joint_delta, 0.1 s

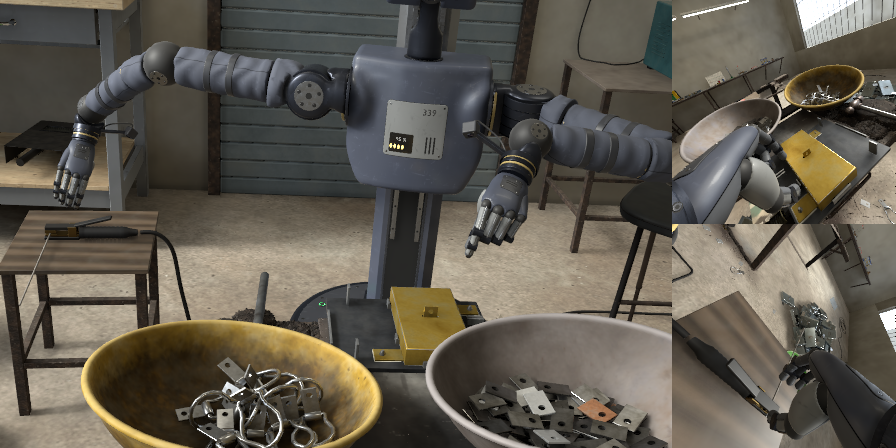R joints 5 97 -128 51 74 74 21, 18 -806 531, -2 -32 -95, 95 29 -12, 45, tips 15 17 124, 21 77 125, 4 77 125, -12 78 122, -28 79 109. L joints 85 59 -78 135 48 -67 83, 493 119 748, 22 -33 -92, -97 6 -25, 24, tips 15 -19 124, 15 -74 125, 7 -44 74, -10 -40 66, -22 -39 59. Torso joints 367. Base. Camera 1660 26 1296, -90 -10 -42, -14 99 6

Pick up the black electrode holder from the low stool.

R500508505506493500501501t500500500i500501500m500500500r500500500l500500500 L506499504499510497497501t500500500i500500500m500500499r500500500l500500500 T472 B500500500
